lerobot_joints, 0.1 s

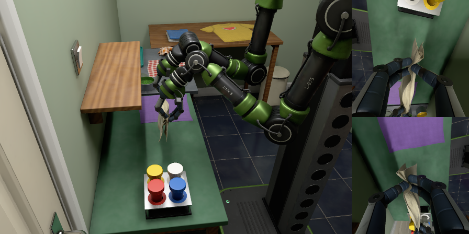R joints -15 -2 128 -16 -80 -162, 493 -144 199, 13 -1 -99, -99 11 -13, 0, tips 0 -10 142, 12 3 145, -12 3 144. L joints -32 5 120 -25 -84 -151, 494 25 200, 13 0 -99, 99 6 13, 0, tips 0 9 141, 12 -5 144, -12 -4 144. Torso joints 678. Base. Camera 563 869 800, -9 -81 -58, -99 12 -1
{"right_j1.pos": -15.5, "right_j2.pos": -2.1, "right_j3.pos": 127.7, "right_j4.pos": -16.0, "right_j5.pos": -80.5, "right_j6.pos": -161.8, "right_grip.pos": 0, "right_thumb_x.pos": 0.0, "right_thumb_y.pos": -9.9, "right_thumb_z.pos": 142.3, "right_index_x.pos": 11.5, "right_index_y.pos": 3.4, "right_index_z.pos": 144.6, "right_middle_x.pos": -11.5, "right_middle_y.pos": 3.3, "right_middle_z.pos": 144.3, "left_j1.pos": -32.4, "left_j2.pos": 4.8, "left_j3.pos": 119.9, "left_j4.pos": -25.3, "left_j5.pos": -83.6, "left_j6.pos": -150.7, "left_grip.pos": 0, "left_thumb_x.pos": 0.0, "left_thumb_y.pos": 9.2, "left_thumb_z.pos": 141.3, "left_index_x.pos": 11.5, "left_index_y.pos": -5.1, "left_index_z.pos": 144.0, "left_middle_x.pos": -11.5, "left_middle_y.pos": -4.4, "left_middle_z.pos": 143.9, "t1.pos": 677.8, "forward.pos": 0.0, "left.pos": 0.0, "turn_left.pos": 0.0}

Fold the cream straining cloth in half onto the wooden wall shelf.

{"right_j1.pos": -17.0, "right_j2.pos": 3.1, "right_j3.pos": 133.6, "right_j4.pos": -18.3, "right_j5.pos": -87.9, "right_j6.pos": -163.0, "right_grip.pos": 0, "right_thumb_x.pos": 0.0, "right_thumb_y.pos": 3.4, "right_thumb_z.pos": 136.1, "right_index_x.pos": 11.5, "right_index_y.pos": -8.1, "right_index_z.pos": 139.1, "right_middle_x.pos": -11.5, "right_middle_y.pos": -7.2, "right_middle_z.pos": 139.0, "left_j1.pos": -32.3, "left_j2.pos": 8.7, "left_j3.pos": 126.3, "left_j4.pos": -26.7, "left_j5.pos": -89.1, "left_j6.pos": -155.2, "left_grip.pos": 0, "left_thumb_x.pos": 0.0, "left_thumb_y.pos": -1.8, "left_thumb_z.pos": 136.2, "left_index_x.pos": 11.5, "left_index_y.pos": 5.6, "left_index_z.pos": 138.9, "left_middle_x.pos": -11.5, "left_middle_y.pos": 5.9, "left_middle_z.pos": 138.9, "t1.pos": 677.8, "forward.pos": 0.0, "left.pos": 0.0, "turn_left.pos": 0.0}
